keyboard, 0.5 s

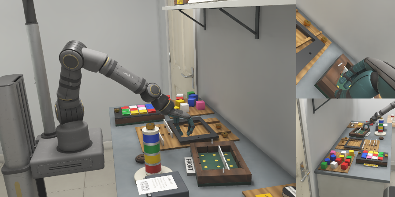R 113 482 1132, 10 99 0, 99 -10 -4, 13, tips 13 27 105, 17 53 105, 3 52 105. Base. Camera 1493, -2 28 96, 100 7 0

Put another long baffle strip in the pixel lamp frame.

> a41 r1 w39 q2 l1
